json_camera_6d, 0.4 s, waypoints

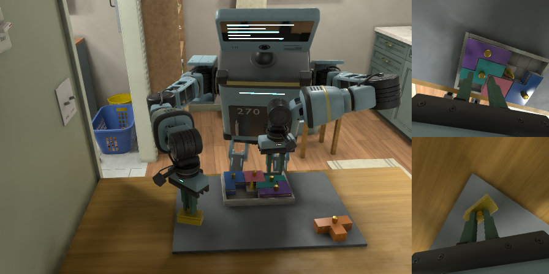R -45 200 950, 3 88 47, -74 -30 61, 14. L 231 107 1130, 3 88 47, -100 7 -7, 28. Base. Camera 737, -3 -88 -47
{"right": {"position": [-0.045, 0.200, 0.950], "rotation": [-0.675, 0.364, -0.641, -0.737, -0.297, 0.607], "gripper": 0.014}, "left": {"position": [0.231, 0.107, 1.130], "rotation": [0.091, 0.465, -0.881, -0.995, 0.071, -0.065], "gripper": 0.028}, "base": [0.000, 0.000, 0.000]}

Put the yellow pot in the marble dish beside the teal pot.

{"right": {"position": [0.073, 0.128, 1.034], "rotation": [-0.588, 0.402, -0.702, -0.808, -0.256, 0.530], "gripper": 0.000}, "left": {"position": [0.293, 0.142, 1.053], "rotation": [0.058, 0.468, -0.882, -0.998, 0.062, -0.033], "gripper": 0.028}, "base": [0.000, 0.000, 0.000]}
